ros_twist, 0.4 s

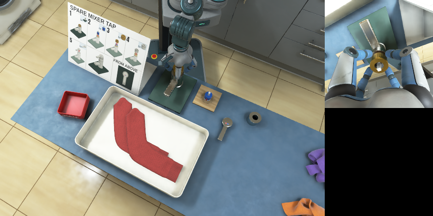R 477 -52 143, 0 0 -100, -99 13 0, 55, tips 0 -37 157, 37 0 157, 0 37 158, -37 0 157. Base. Camera 1047 -143 1057, -39 1 -92, 4 100 0

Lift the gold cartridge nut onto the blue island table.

twist: {linear: {x: -0.001, y: 0.000, z: -0.001}, angular: {x: 0.00, y: 0.00, z: 0.06}}
gripper: {position: 0.045}
thumb: {thumb_x: 0.000, thumb_y: 0.011, thumb_z: 0.000}
index: {index_x: -0.010, index_y: 0.000, index_z: 0.000}
middle: {middle_x: 0.000, middle_y: -0.013, middle_z: 0.000}
ring: {ring_x: 0.013, ring_y: 0.000, ring_z: 0.000}
cmd_vel: {linear: {x: 0.000, y: 0.000}, angular: {z: 0.000}}
